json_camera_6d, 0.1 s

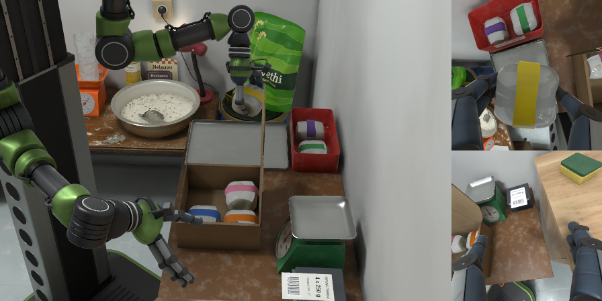R -72 202 1199, 74 54 40, -13 70 -71, 126, tips 0 -75 146, 12 74 147, -12 74 147. L 72 -146 1670, 26 69 68, -37 72 -59, 77, tips 0 46 145, 12 -47 146, -12 -49 147. Base. Camera 1098, 0 -80 -60
{"right": {"position": [-0.072, 0.202, 1.199], "rotation": [0.662, -0.471, -0.583, -0.127, 0.697, -0.706], "gripper": 0.126, "thumb": [0.000, -0.075, 0.146], "index": [0.012, 0.074, 0.147], "middle": [-0.012, 0.074, 0.147]}, "left": {"position": [0.072, -0.146, 1.670], "rotation": [0.894, 0.097, -0.437, -0.366, 0.719, -0.590], "gripper": 0.077, "thumb": [0.000, 0.046, 0.145], "index": [0.012, -0.047, 0.146], "middle": [-0.012, -0.049, 0.147]}, "base": [0.000, 0.000, 0.000]}

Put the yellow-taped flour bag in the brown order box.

{"right": {"position": [-0.072, 0.202, 1.199], "rotation": [0.662, -0.471, -0.583, -0.127, 0.696, -0.706], "gripper": 0.126, "thumb": [0.000, -0.075, 0.146], "index": [0.012, 0.074, 0.147], "middle": [-0.012, 0.074, 0.147]}, "left": {"position": [0.026, -0.113, 1.626], "rotation": [0.927, 0.196, -0.321, -0.358, 0.719, -0.595], "gripper": 0.063, "thumb": [0.000, 0.037, 0.145], "index": [0.012, -0.038, 0.146], "middle": [-0.012, -0.039, 0.147]}, "base": [0.000, 0.000, 0.000]}
